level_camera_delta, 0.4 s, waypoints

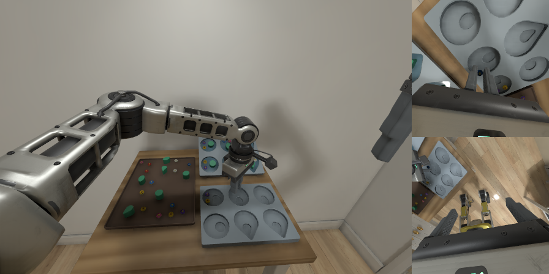R 258 97 120, 0 100 0, 90 0 -44, 110. L 99 391 362, 0 100 0, -67 -1 -75, 14. Base. Camera 431, 0 49 87, 100 0 0

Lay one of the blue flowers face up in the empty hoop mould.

R500500500 L500518500500500500499 B500500500
